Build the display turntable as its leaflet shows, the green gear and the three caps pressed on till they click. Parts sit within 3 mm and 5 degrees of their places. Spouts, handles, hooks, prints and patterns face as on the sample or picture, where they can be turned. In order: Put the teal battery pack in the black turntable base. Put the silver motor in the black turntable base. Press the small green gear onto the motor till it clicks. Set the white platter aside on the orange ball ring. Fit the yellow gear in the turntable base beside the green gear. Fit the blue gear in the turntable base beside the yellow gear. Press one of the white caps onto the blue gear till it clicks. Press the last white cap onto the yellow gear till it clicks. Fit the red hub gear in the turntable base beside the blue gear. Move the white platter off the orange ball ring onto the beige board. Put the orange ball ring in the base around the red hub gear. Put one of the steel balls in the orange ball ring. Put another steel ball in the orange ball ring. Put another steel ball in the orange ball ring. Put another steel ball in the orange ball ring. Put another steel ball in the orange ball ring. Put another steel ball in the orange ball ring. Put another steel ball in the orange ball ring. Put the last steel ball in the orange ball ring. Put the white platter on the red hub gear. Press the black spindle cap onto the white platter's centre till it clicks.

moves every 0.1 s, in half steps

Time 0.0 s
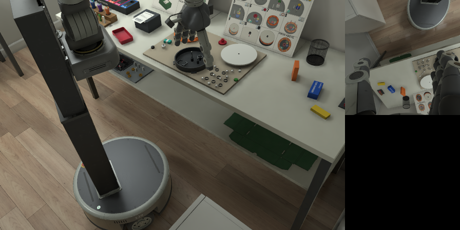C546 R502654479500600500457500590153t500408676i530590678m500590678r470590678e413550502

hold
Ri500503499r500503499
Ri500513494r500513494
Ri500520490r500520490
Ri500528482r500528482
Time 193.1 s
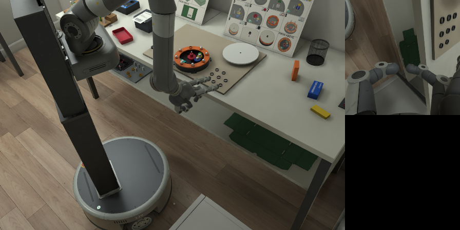C546 R498747504541582539573445540015t500480658i530624657m500518660r470625657e473593498

R495572460513470488500
R499566479513472490500
R500556492512472492500
R500540497509478495500
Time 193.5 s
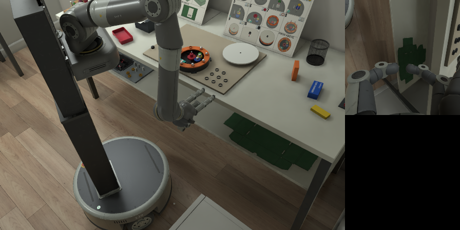C546 R497761498536574557558435549015t500480658i530624657m500518660r470625657e477614484

R501526499506486497500
R500514500501492499500
hold
hold
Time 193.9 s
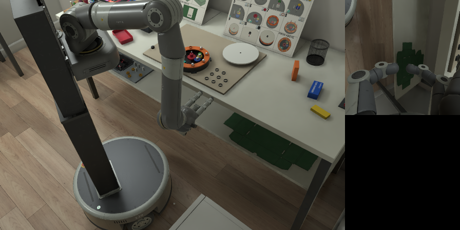C546 R497765498532572561553433552015t500480658i530624657m500518660r470625657e478619482

hold
B497500500
B487500500
B474500500
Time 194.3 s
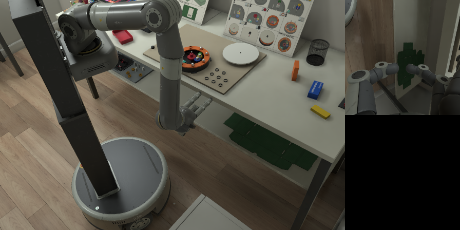C546 R495765498532573561553433552015t500480658i530624657m500518660r470625657e476619481

B462500501
B452500501
B444500501
B440500501
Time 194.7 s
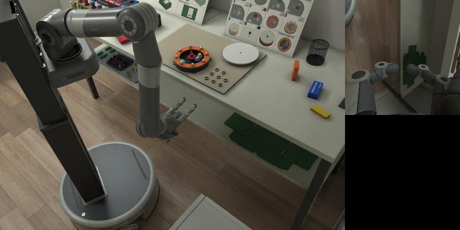C546 R473765487532573561553433552015t500480658i530624657m500518660r470625657e458619473

B439500501
B442500500
B448500500
B457500501
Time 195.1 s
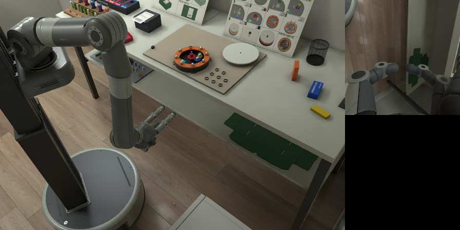C546 R451764477532572561553433552015t500480658i530624657m500518660r470625657e435619461

B468500501
B480500500
hold
hold
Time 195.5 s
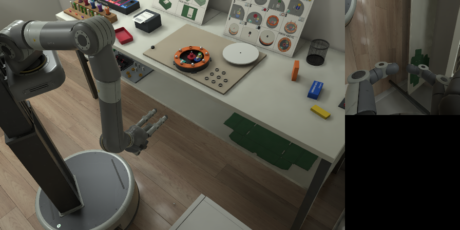C546 R445764474532572561553433552015t500480658i530624657m500518660r470625657e426619457

hold
hold
hold
hold
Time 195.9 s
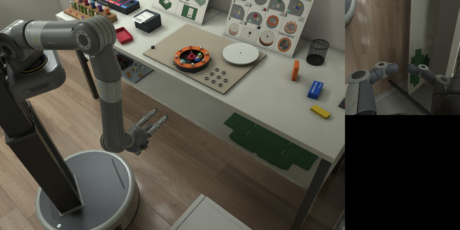C546 R445765474532573561553433552015t500480658i530624657m500518660r470625657e426619458

hold
hold
R501500499
R504502499499500499500
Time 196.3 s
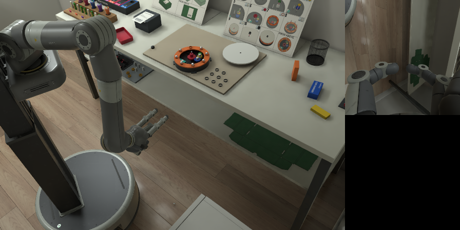C546 R445765474532573561553433552015t500480658i530624657m500518660r470625657e426619457

R509506497494500497500
R511508495492502497500
R517510492490502496500
R521510491487502493500
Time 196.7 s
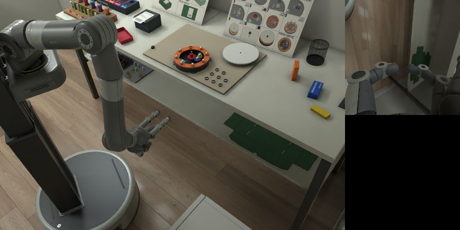C546 R449767472535575556551435556015t500480658i530624657m500518660r470625657e427619459

R523512489485502493500
R523514486482502492500
R526516484479502492500
R526518481478502494500
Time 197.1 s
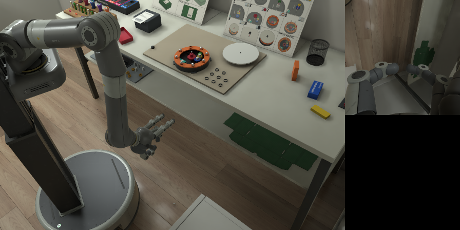C546 R454770469540579546549439563015t500480658i530624657m500518660r470625657e429619463

R526518478476502495500e508500520
R526518478475502494500e507498519
R523516475473502495500e509498527
R519516474470504498500e510498534
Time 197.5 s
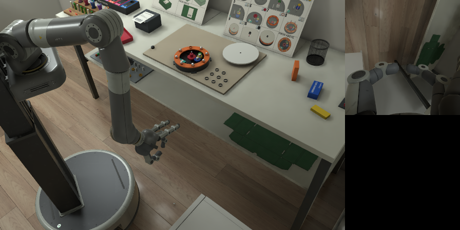C546 R459774464543585530547450573015t500480658i530624657m500518660r470625657e431620468

R518516472469504499500e510498534
R513516471469504502500e510498534
R509514469469504505500e510498537
R504510472470506506500e509498538
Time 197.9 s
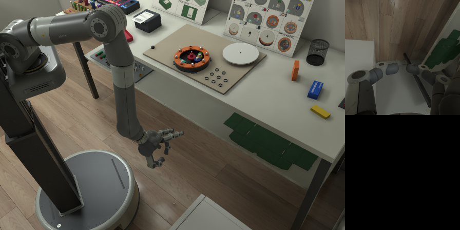C546 R463778456542590506550471582015t500480658i530624657m500518660r470625657e433619475

R498508472472508508500e508496537
R495506474474510511500e507498540
R492504477477512511500e507498540
R489500480480514511500e506498538
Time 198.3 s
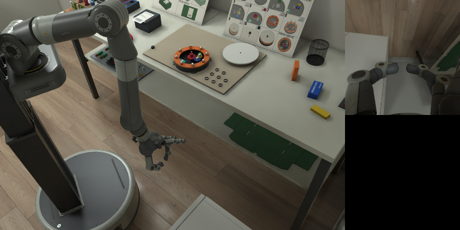C546 R461779450536593489557488581015t500480658i530624657m500518660r470625657e434619482

R485498484483518511500e505498534
R485498490486518511500e505498537
R485498495488518511500e505502537
R483498500491520511500e502498528
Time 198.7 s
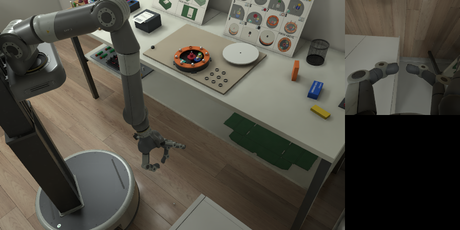C546 R458779447526593475567501574015t500480658i530624657m500518660r470625657e435618489

R481498507496522510500e502498528
R481500512498520510500e502498531
R483500519501520510500e502502531
R482500525503520509500e501498530
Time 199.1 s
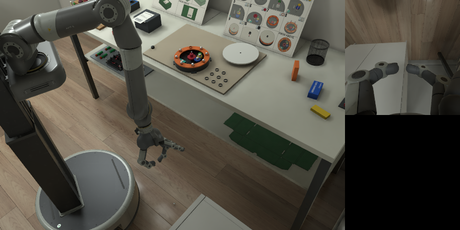C546 R453779450515594470578508562015t500480658i530624657m500518660r470625657e435618494

R485500531504520507500e499496525
R486502538507518507500e499498525
R490504542508516506500e499498525
R492504544508516506500e498498521
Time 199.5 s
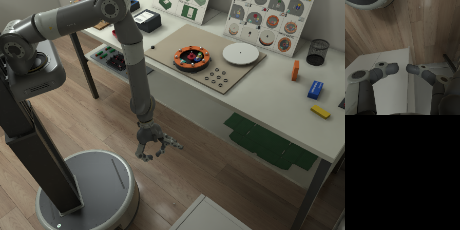C546 R450779459505596474586509550015t500480658i530624657m500518660r470625657e435617500

R496504548513516505500e499498523
R499504557514516503500e498498524
R503502555514514500500e498498524
R503500550513514499500e498498518
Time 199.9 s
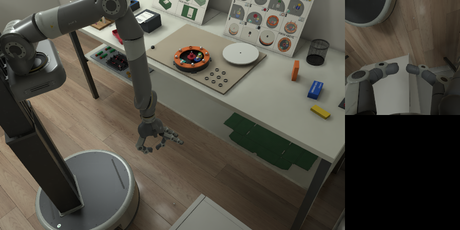C546 R449780469501598481590507542015t500480658i530624657m500518660r470625657e435617505

R510500548513512499500
R512502547513510499500e498498516
R512500544513510496500e498498507
R512500541513508496500
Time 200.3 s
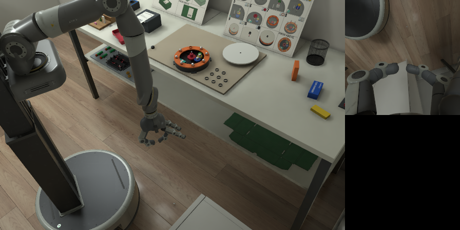C546 R452780481502600492594501534015t500480658i530624657m500518660r470625657e434616509

R513498537510508496500e498498510
R513498534510506496500e498498513
R513498531509506497500e498498510
R512498524507506496500e498498504
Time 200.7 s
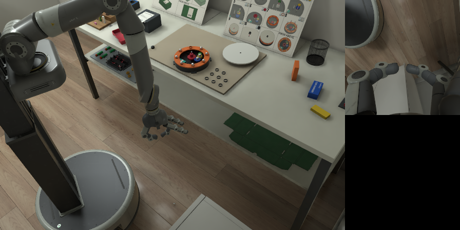C546 R455780488504600498595497530015t500480658i530624657m500518660r470625657e434616511

R509498521507504496500e498498504
R508498517506502497500
R507498513
R504500507501502499500
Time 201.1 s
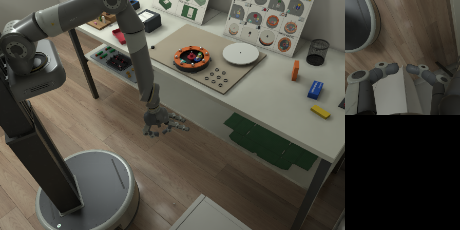C546 R457779492506600501596494527015t500480658i530624657m500518660r470625657e434616512

R503500503
hold
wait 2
R499502501
R499506501
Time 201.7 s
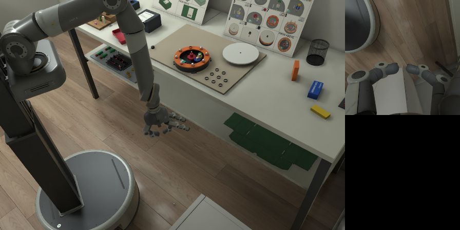C546 R457780492507600501596493527015t500480658i530624657m500518660r470625657e434616512

R500512500e500512503
R500518500e498520504
R500524500e499526501
R500528500e500530500
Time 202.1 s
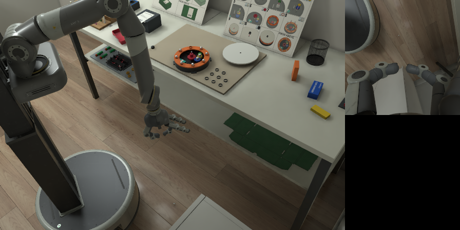C546 R457783492507600501596493527015t500480658i530624657m500518660r470625657e434620512

R500536500e500536500
R500542500e500542500
R500548500e501548499
R500552500e503550497
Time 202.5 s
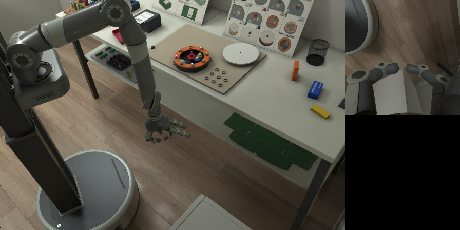C546 R457793492507600501596493527015t500480658i530624657m500518660r470625657e434629512

R500548500e503548497
R500540500e501540499
R500534500e500536500
R500536500e500538500
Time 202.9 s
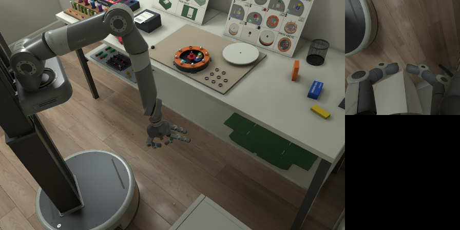C546 R457803492507600501596493527015t500480658i530624657m500518660r470625657e434639512

R500536500e500536500
R500534500e500536500
R500534500e500536500
R500536500e500536500
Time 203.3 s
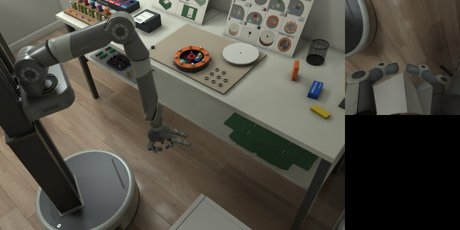C546 R457810492507600501596493527015t500480658i530624657m500518660r470625657e434647512

R500536500e500538500
R500536500e500538500
R500536500e500538500
R500538500e501538499
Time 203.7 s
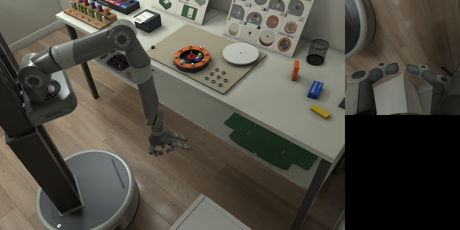C546 R457818492507600501596493527015t500480658i530624657m500518660r470625657e434655512

R500532500e499532499
R500534500e499536499
R500538500e500540500
R500540500e500540500
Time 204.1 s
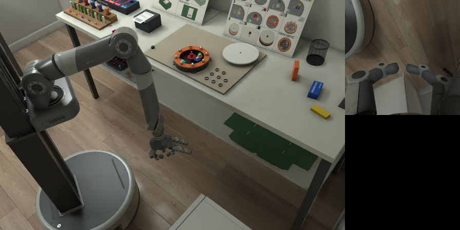C546 R457827492507600501596493527015t500480658i530624657m500518660r470625657e434663512

R500540500e500540500
R500538500e500540500
R500538500e500538500
R500538500e500538500
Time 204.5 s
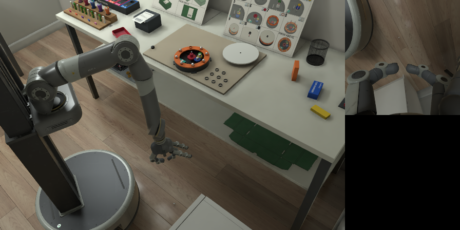C546 R457836492507600501596493527015t500480658i530624657m500518660r470625657e434672512

R500538500e500538500
R500538500e500538500
R500538500e500538500
R500540500e500540500
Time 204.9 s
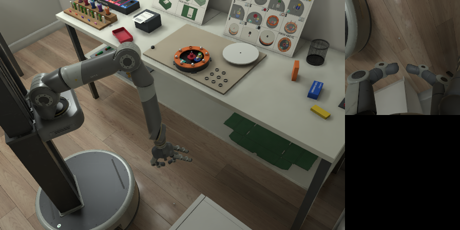C546 R457843492507600501596493527015t500480658i530624657m500518660r470625657e434680512

R500538500e500540500
R500540500e500540500
R500540500e500540500
R500540500e500540500
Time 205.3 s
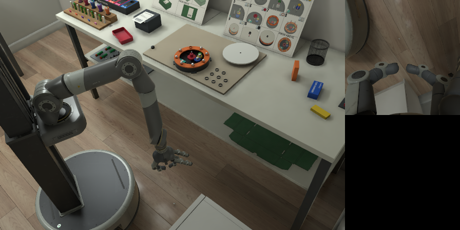C546 R457853492507600501596493527015t500480658i530624657m500518660r470625657e434689512

R500538500e500540500
R500538500e500538500
R500538500e500538500
R500538500e500538500
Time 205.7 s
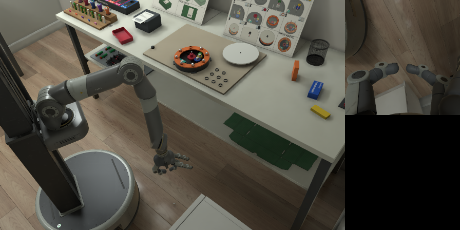C546 R457862492507600501596493527015t500480658i530624657m500518660r470625657e434698512

R500538500e500538500
R500536500e500536500
R500534500e499534499
R500536500e499538499
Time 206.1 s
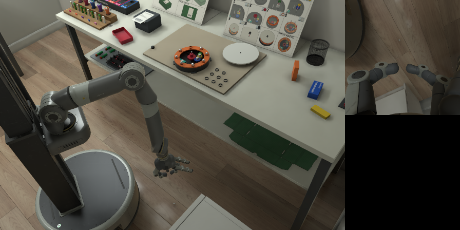C546 R457870492507600501596493527015t500480658i530624657m500518660r470625657e434706512

R500538500e499540501
R500534500e497536503
R500528500e499528501
R500520500e500522500
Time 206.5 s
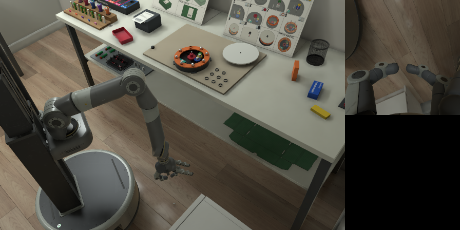C546 R457877492507600501596493527015t500480658i530624657m500518660r470625657e434714512

R500514500e500516500
R500510500e500510500
Re500504500
hold
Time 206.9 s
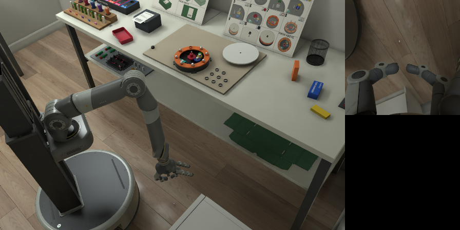C546 R457879492507600501596493527015t500480658i530624657m500518660r470625657e434716512

hold
R500504500
R500514500e500514500
R500530500e500530500
R500544500e501544499
